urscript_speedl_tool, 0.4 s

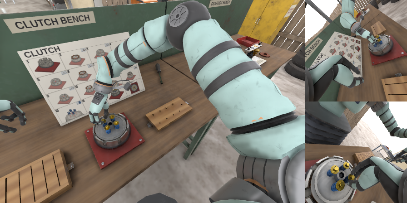R -174 422 308, 0 100 0, -46 0 -89, 14, tips 13 24 104, 20 50 105, 5 51 106. L -364 328 209, 1 100 0, -39 1 -92, 5, tips 13 -27 105, 13 -52 106, 6 -37 62. Base. Head -29 41. Camera 550, 3 71 70, 100 -5 0

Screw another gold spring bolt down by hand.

speedl(in_tool([-0.001, 0.001, 0.000, -0.01, -0.01, -1.05]), a=5) # right
rq_move(255) # right
set_thumb([0.004, 0.023, -0.007]) # right
set_index([-0.002, -0.009, -0.004]) # right
set_middle([0.000, -0.010, -0.007]) # right
speedl(in_tool([-0.001, 0.004, 0.000, 0.00, 0.00, 0.00]), a=5) # left
rq_move(239) # left
set_thumb([0.000, 0.000, 0.000]) # left
set_index([0.000, 0.000, 0.000]) # left
set_middle([0.000, 0.000, 0.000]) # left
set_base([0.000, 0.000, 0.000])
set_head([0.00, 0.00])
